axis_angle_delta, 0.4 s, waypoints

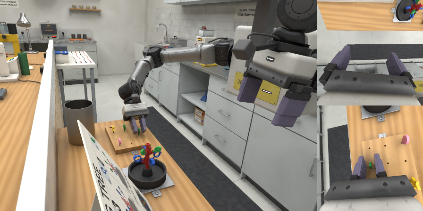R 475 -162 897, 0 71 -70, 100 0 0, 24. L 388 296 1159, 16 -7 -99, -16 -99 4, 94. Camera 728 566 1306, -39 -85 -37, -92 40 4

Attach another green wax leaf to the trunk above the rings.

right position: 0.0 0.0 0.0; rotation: -0.27 0.74 0.61 0.2; gripper: 0.6
left position: 0.0 0.0 0.0; rotation: 0.34 -0.01 -0.94 0.5
